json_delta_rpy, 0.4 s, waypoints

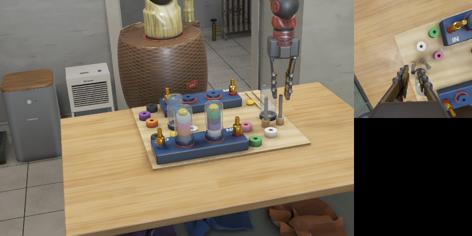R 742 -92 125, 0 -1 -100, -66 -75 1, 25. Base. Camera 1724 -1244 769, -72 54 -44, 62 78 -6

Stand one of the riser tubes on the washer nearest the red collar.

{"arm": {"position": {"x": 0.0, "y": 0.0, "z": -20.6}, "rotation": {"roll": 0.0, "pitch": -0.2, "yaw": 0.0}}, "base": {"forward": 0.1, "left": 0.0, "turn_left": 0.0}}
